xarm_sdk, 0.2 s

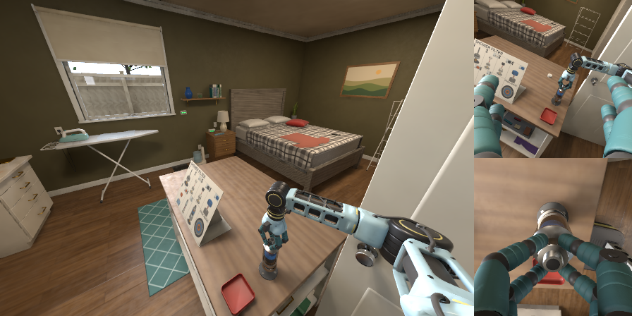R 453 -338 978, 0 0 -100, -98 -22 0, 10, tips 19 -13 131, 19 13 131, -19 13 130, -19 -13 130. L 379 182 1381, 41 -87 -27, -83 -48 28, 112, tips 19 66 131, 19 -66 131, -19 -66 131, -19 66 131. Base. Camera 137 -40 1518, 82 -39 -42, -43 -90 0
right.set_servo_cartesian([453.3, -337.6, 978.0, 179.9, 0.1, -77.2])
right.set_gripper_position(73)
right.move_thumb(19.1, -12.5, 130.6)
right.move_index(18.6, 13.3, 130.6)
right.move_middle(-18.6, 13.1, 130.1)
right.move_ring(-18.6, -13.0, 130.3)
left.set_servo_cartesian([379.2, 182.1, 1380.7, 134.1, -67.5, -16.5])
left.set_gripper_position(850)
left.move_thumb(18.6, 66.1, 131.0)
left.move_index(18.6, -66.2, 131.0)
left.move_middle(-18.6, -66.2, 131.0)
left.move_ring(-18.6, 66.2, 131.0)
base.move(0.0, 0.0, 0.0)

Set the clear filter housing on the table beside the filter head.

right.set_servo_cartesian([453.2, -338.3, 978.3, 179.9, 0.1, -77.4])
right.set_gripper_position(0)
right.move_thumb(18.1, -9.3, 129.4)
right.move_index(19.6, 7.5, 128.5)
right.move_middle(-17.6, 8.3, 128.3)
right.move_ring(-17.6, -6.3, 127.6)
left.set_servo_cartesian([379.3, 182.3, 1380.6, 134.1, -67.5, -16.4])
